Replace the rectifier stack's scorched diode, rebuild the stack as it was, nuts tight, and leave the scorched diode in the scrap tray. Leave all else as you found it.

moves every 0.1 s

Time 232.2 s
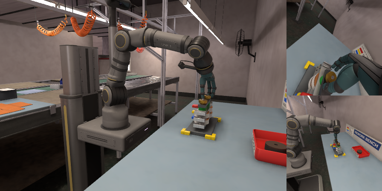C512 R567537433500600500575500567044t512511605i517567606m504568605e482481451

R506500523
R511500523
R518500519
R524500508t500506500
R526500496t499507500
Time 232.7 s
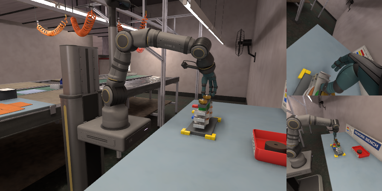C512 R572537440500600500575500567046t517509605i517567606m504568605e483481452

R522499484t496507500
R514500475
R500500472t493500500
R486500475t495498499
R477500487t499496500
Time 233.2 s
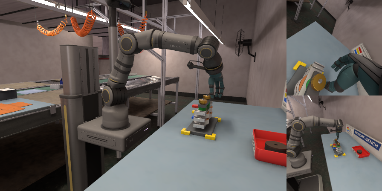C512 R574537432500600500575500567040t510515604i517567606m504568605e488484447

R474500497t501496500
R477500500t503496501
R482499498t505498500
R488499496
Rt502500500
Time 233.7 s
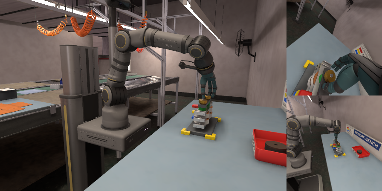C512 R566537431500600500574500567044t513510604i517567606m504568605e482481451

hold
R500500499t499501500
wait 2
R496500511
R494500523
R499500532
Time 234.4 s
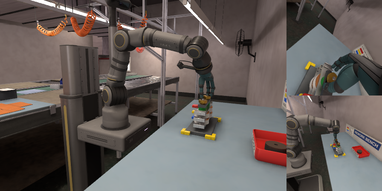C512 R565537434500600500574500567044t513511604i517567606m504568605e481480452

R509500534
R522500526
R530500516
R526499502
R518500490
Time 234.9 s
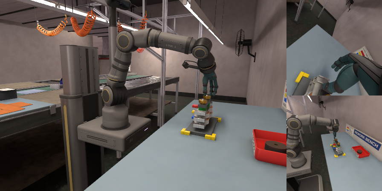C512 R573537442500600500574500567044t513511604i517567606m504568605e484481453

R513500480
R511500474
R503500471
R492500471t499497500
R479500480
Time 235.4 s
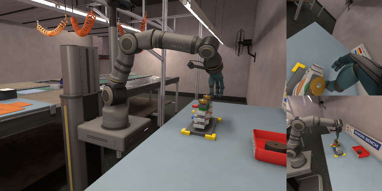C512 R575537433500600500574500567038t512516604i517567606m504568605e488484447

R471500491t500493501
R472500497t502492501
R478499497
R487499497t505497500
R494499496t501501500
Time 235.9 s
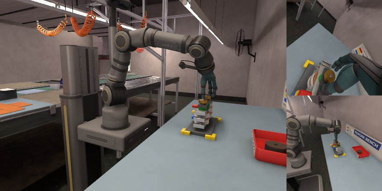C512 R567537431500600500574500567047t513508605i517567606m504568605e482481450

Rt500503500
hold
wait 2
R500501499t500504500i500495500m500495500
hold
Rt500505500i500494500m500495500
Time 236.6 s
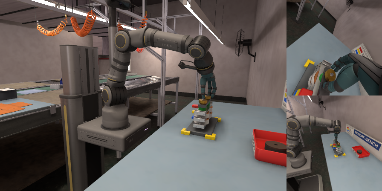C512 R566537431500600500574500567038t513513605i517564606m504564605e482481450

Rt500505500i500493500m500495500
Rt500505500i500493500m500495500
Rt500505500i500493500m500495500
Rt500506500i500498500m500494500
R500500499t500506499i500499499m500494499
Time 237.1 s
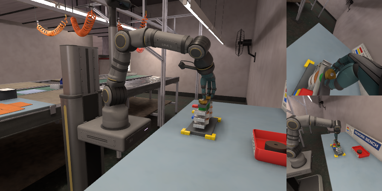C512 R566537431500600500574500567025t513519605i518557606m504557606e482481450

Rt500501499m500494500
Rt500507498i500492498m500498499
Rt501517495i500485496m500495497
R500500499t502527491i499480494m500492496
Rt503528490i499480493
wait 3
R500500499500513500500
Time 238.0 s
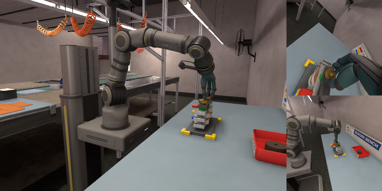C512 R566537430500600500575500567020t512522604i519556606m503554605e482481450

R500500499500527500500
R500500499500539500500
R500500499500543500500
R500500499500545500500
R500500499500545500500
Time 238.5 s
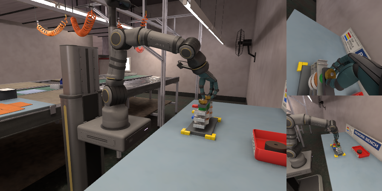C512 R566537430499600500596501527020t511522604i519555606m503554605e476478459

R500500499500545499500t506527490m501492497
R500500499500545499500
R499500499500545499500
R500500499500545500500
R500500500500545500500
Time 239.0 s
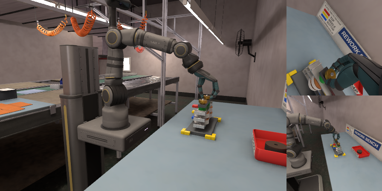C512 R566537430500600500595500467020t511522604i519555606m504554605e470477467

R500500500501545500500t508527489i497480492
R499500500500545500500
R499500499500546500500
R499500499500546500500
R499500499500544499500
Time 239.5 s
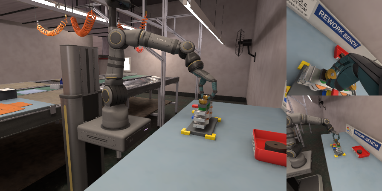C512 R566537431499600500564501423020t510522604i517556606m504555605e473477466

R499499499499533499500
Rt510527490
R499499499500509500500
hold
hold
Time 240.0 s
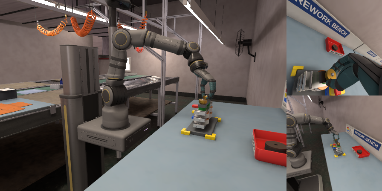C512 R566537430501600500535499406021t510522604i517556606m504555605e477478462

R500500499500500500500t511528489
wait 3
Rt512528489i500480493
Rt511524491i500483494m500492497
Rt505510498i500493498m500497499
Rt499500500i499500500m500501500
Rt499499500i499501500
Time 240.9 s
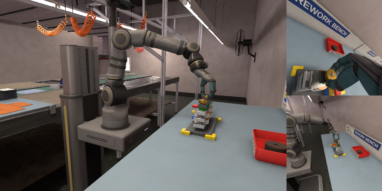C512 R566537430501600499535499406023t509520604i518556606m504556605e477478462

R500501500t500499500i499502500m500502500
Rt501498500i499502500m500502500
Rt501496500i499504500m500505500
R500496499t502491500i500510499m500509500
R500491499t502488500i501514499m500514500
R500483499t502485500i501516500m500517500
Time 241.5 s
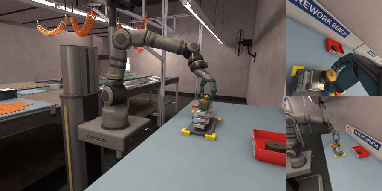C512 R566537431500600499535499406042t511511605i517567605m504566605e477478462

R499476499t502486500i501514500m500515500
R493469502500497500500t501491500i500508500
R484463506500493500500
R471460510500487500500i500501500
R460459512500482500500
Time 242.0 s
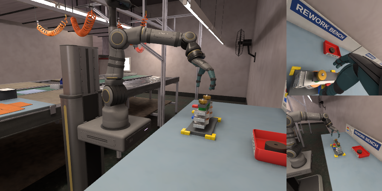C512 R562525432501600499540499408070t512498605i517580605m504580605e471477468

R453462510500479500500
R449466506500477500500
R449474501501478501500
R452481497501479501500
R462492495500483501500
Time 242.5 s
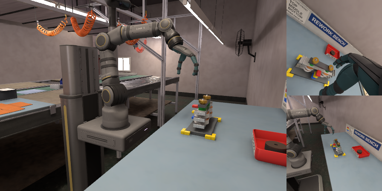C512 R545513435501600500562499422070t512498605i518581605m504580605e453480482

R473502494500488501500
R485507496500493501500
hold
hold
hold
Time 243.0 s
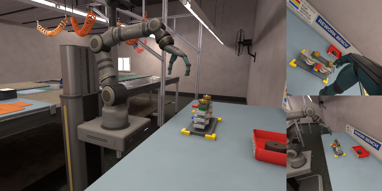C512 R536513434500600500573500431070t512498605i518581605m504580605e446482484

hold
hold
hold
R501500498
hold
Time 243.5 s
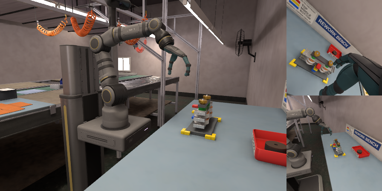C512 R536513434500600500573500431070t512498605i518581605m504580605e446482484

hold
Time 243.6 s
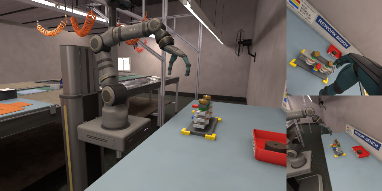C512 R536513434500600500573500431070t512498605i518581605m504580605e447482484

hold
R501500499
done
